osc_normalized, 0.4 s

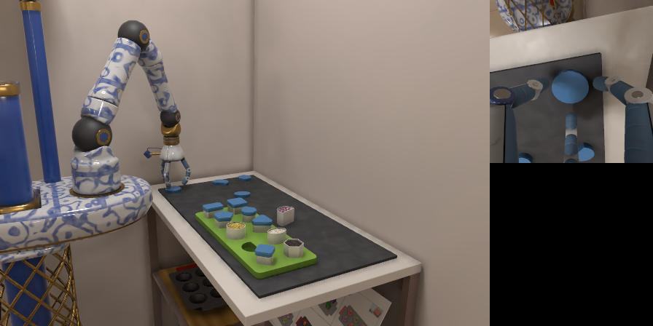R 354 196 46, -1 0 -100, 64 77 0, 67, tips 0 -42 146, 36 21 147, -36 21 147. Base. Camera -76 -1296 542, 43 86 -27, 90 -44 0

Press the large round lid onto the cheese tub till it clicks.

[-0.001, 0.001, -0.123, 0.000, 0.000, 0.000, 0.05, 0.000, 0.000, 0.000, 0.000, 0.000, 0.000, 0.000, 0.000, 0.000, 0.000, 0.000, 0.000]
